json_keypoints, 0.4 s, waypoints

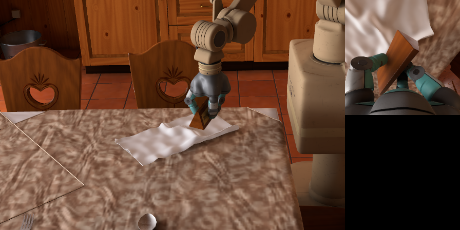R 448 460 868, 0 0 -100, -94 34 0, 19, tips 0 -43 119, 7 4 118, -8 5 118. Camera 424 1849 1603, 8 -88 -47, -100 -7 -5
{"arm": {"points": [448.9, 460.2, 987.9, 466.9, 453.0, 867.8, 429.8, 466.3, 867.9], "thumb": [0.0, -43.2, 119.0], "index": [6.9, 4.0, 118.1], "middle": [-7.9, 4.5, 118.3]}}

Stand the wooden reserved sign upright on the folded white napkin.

{"arm": {"points": [578.2, 483.3, 962.6, 589.8, 477.1, 842.7, 567.8, 488.3, 842.5], "thumb": [0.0, -18.2, 107.6], "index": [-14.5, -8.7, 92.6], "middle": [13.6, -8.1, 92.8]}}
